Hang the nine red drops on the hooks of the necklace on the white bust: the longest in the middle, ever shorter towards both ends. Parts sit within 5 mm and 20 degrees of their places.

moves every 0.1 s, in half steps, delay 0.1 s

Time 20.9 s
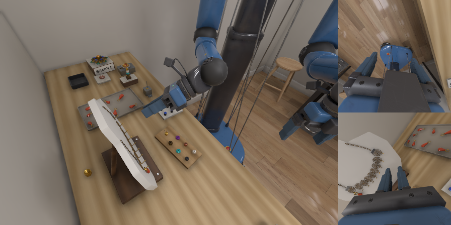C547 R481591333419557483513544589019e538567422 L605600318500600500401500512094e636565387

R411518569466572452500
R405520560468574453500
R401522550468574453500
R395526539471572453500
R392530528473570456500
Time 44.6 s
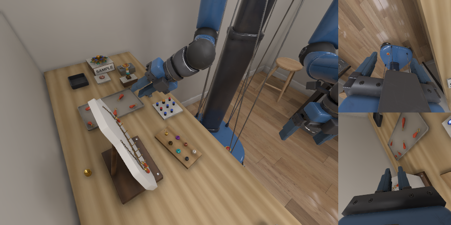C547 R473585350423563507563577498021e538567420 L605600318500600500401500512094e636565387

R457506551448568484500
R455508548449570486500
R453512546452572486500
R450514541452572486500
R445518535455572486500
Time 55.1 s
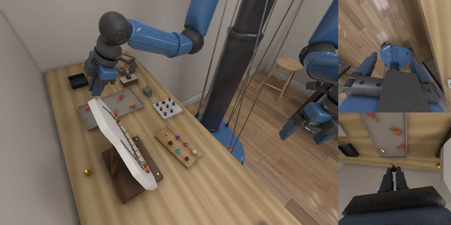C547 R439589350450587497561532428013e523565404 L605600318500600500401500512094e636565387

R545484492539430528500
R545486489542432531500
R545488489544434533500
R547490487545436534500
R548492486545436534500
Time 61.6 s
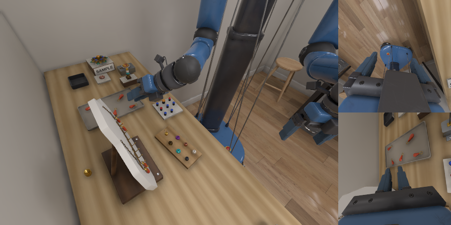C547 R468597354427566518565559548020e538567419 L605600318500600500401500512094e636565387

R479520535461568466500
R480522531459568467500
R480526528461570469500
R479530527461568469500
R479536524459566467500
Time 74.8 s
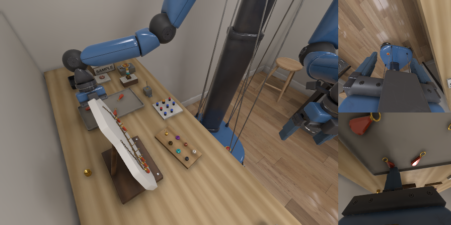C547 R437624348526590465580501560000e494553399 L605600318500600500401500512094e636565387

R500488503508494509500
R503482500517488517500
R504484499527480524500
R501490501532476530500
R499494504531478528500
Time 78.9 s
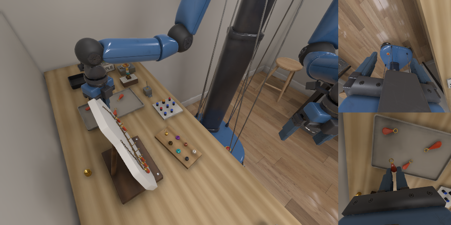C547 R441611353487599500546506588014e510560399 L604600317500600500401500512094e636565387

R591450489503454557500
R593460475500448562500
R594470461498444564500
R594476447495442564500
R589484431494442559500
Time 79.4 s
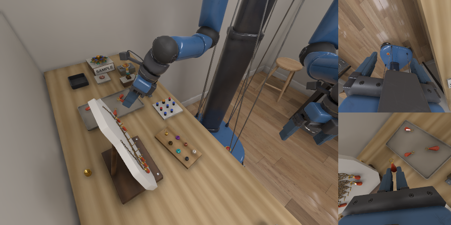C547 R466599347439578483494517598014e540567422 L605600318500600500401500512094e636565387

R585492418494446554500
R564504414496456544500
R540516418497466531500
R509518435499478518500
R489516458499488510500
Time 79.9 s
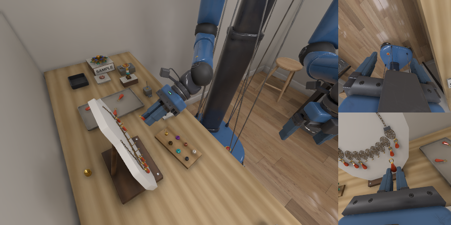C547 R483600327426548453451509586014e541566434 L605600318500600500401500512094e636565387

R486510477499494504500
R493504490
hold
hold
hold
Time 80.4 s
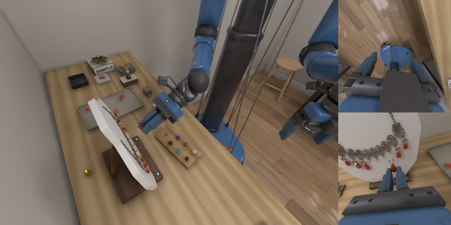C547 R481601322427545449447509584014e540566429 L605600318500600500401500512094e636565387

hold
hold
R490498493
R480496486501498501500
R477496483
R480498486
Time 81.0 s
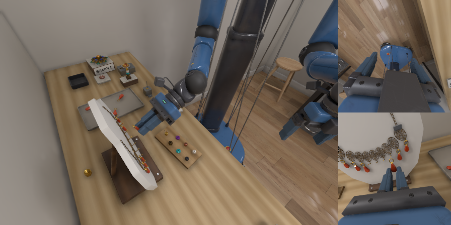C547 R478601320427545449446508584014e540567428 L605600318500600500401500512094e636565387

R486502491
R490506493
R492506494
R493504496
R493506496
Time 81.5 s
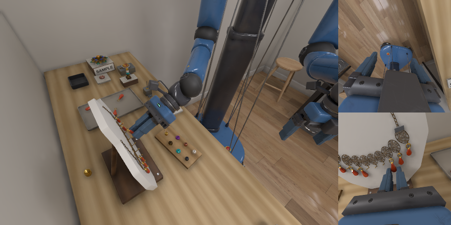C547 R475602317427545449446508584014e539567424 L605600318500600500401500512094e636565387

R493508496499500501500
R494506497496500507500
R494504497491500514500
R494504497487500518500
R496504496487500518500
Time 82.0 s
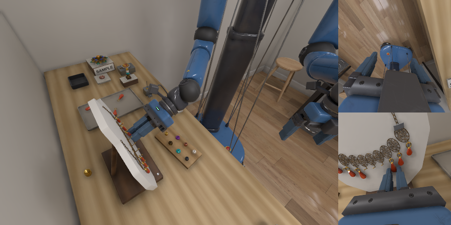C547 R473604316424537447446508584014e539567423 L605600318500600500401500512094e636565387

R499502496491500511500
R499502496496498507500
hold
hold
hold
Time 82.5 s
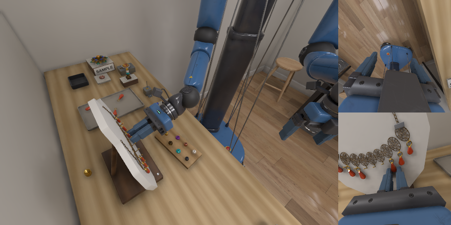C547 R472604315421528445444508583014e539567422 L605600318500600500401500512094e636565387

R499500501500502500510
R499500501500502500508
R500500500
hold
hold
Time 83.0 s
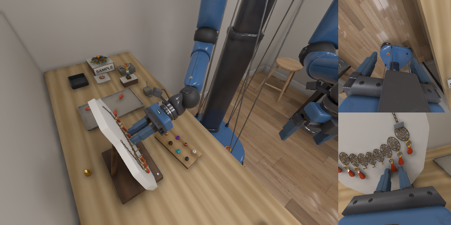C547 R472605316421528445445508583024e539567422 L605600318500600500401500512094e636565387

hold
hold
hold
R507496504
R516494513
R525486523499500499500
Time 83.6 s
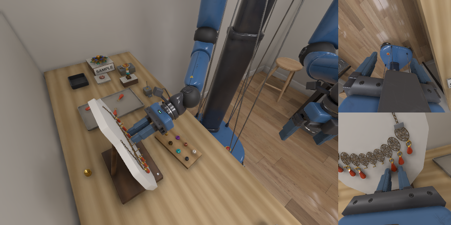C547 R473604316421528445445508583022e539567423 L605600317500600500401500512094e636565387

R530474535497506497500
R521458561484522490500
R505448588472540480500
R476452597463556472500
R449464596458568466500
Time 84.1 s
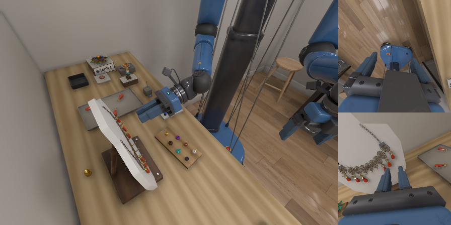C547 R477594333414530459466526590022e541566434 L605600318500600500401500512094e636565387

R432478585456574464500
R425488569456574464500
R423498556458574463500
R425506549458574463500
R428510541458574463500
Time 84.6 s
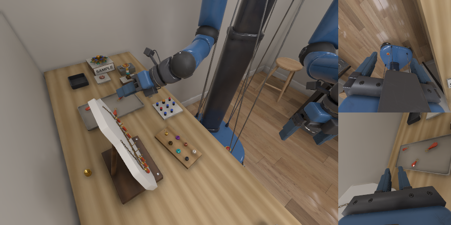C547 R458591352416554503540560570022e541567426 L605600317500600500401500512094e636565387

R429514536458576463500
R429518531459576464500
R429522522461574466500
R429526517461574466500
R426530514458574466500
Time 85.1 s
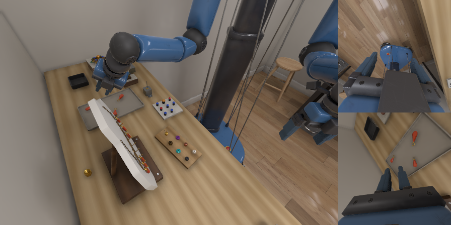C547 R438596360452584524586550497022e524565404 L605600318500600500401500512094e636565387

R425536510459574467500
R422542507461572469500
R426550503465562473500
R432556497469554477500
R448554496477540483500
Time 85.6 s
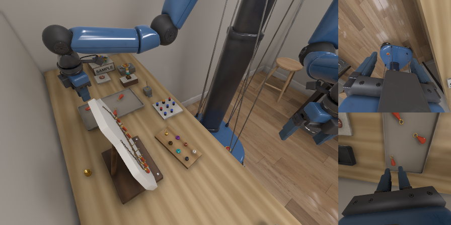C547 R418608362493599509571512430022e495553395 L605600318500600500401500512094e636565387

R467548496486524491500
R486536497492512497500
R496520499
hold
hold
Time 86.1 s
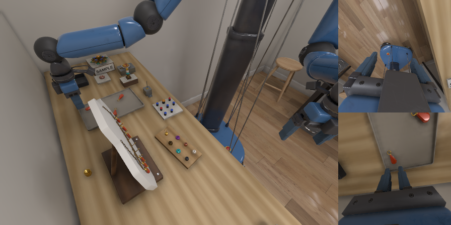C547 R411618361501600500558499419022e482543394 L605600318500600500401500512094e636565387

hold
hold
hold
R507512504
R513522507501498501500
R511526506
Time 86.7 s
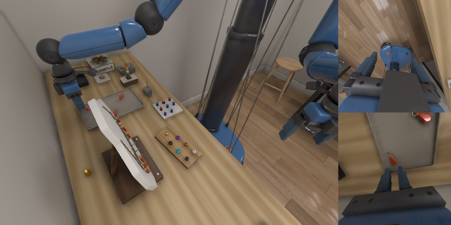C547 R412620362500600500558500419022e483544394 L605600318500600500401500512094e636565387

R506522503
R501520501
R500518500
R500512500
hold
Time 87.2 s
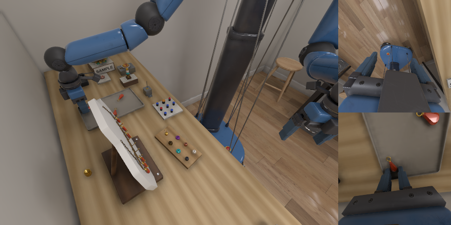C547 R413626362500600500559500419022e483544394 L605600318500600500401500512094e636565387

hold
R500500500
hold
hold
R500500500500500500478
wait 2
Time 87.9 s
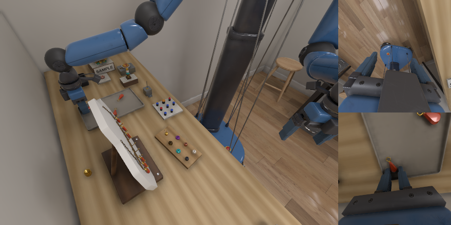C547 R413626362500600500559500419022e483544394 L605600318500600500401500512094e636565387

hold
hold
hold
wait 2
R504476501500498500500
R510454501501494501500
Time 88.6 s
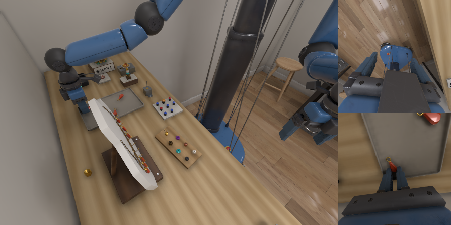C547 R413626362500600500559500419016e483544394 L605600318500600500401500512094e636565387

R527440502508482506500
R544434504514470511500
R562434503518456516500
R576440500525442520500
R585450498530434524500
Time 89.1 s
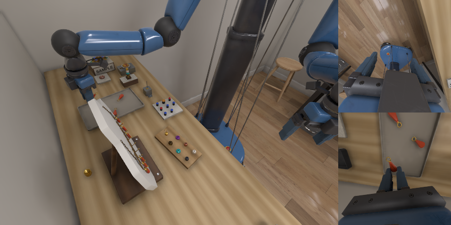C547 R424609363487599510578516440016e498555397 L605600318500600500401500512094e636565387

R588460495531428528500
R586466490532422530500
R584472485532422530500
R581480479532422530500
R579484472534422531500
